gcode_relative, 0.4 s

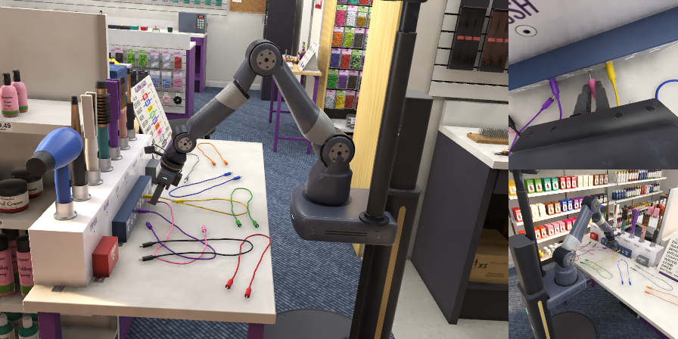R 616 72 40, 40 0 -92, 0 -100 0, 11. Base. Camera 350 1421 661, -3 -94 -35, -100 0 7

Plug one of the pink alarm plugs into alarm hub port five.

G91 G1 X6.3 Y0.2 Z-0.2 A0.0 B0.0 C0.0 S0.0
